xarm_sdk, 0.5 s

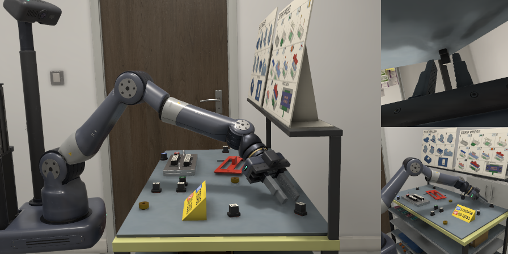R 668 -399 40, 33 -76 -56, 92 39 0, 28. Base. Camera 351 -1225 342, 11 98 -15, 99 -11 -4
arm.set_servo_cartesian([667.8, -398.7, 39.9, 180.0, 56.0, 113.1])
arm.set_gripper_position(213)
base.move(0.0, 0.0, 0.0)

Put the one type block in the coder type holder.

arm.set_servo_cartesian([678.6, -425.7, 35.1, 180.0, 55.9, 113.1])
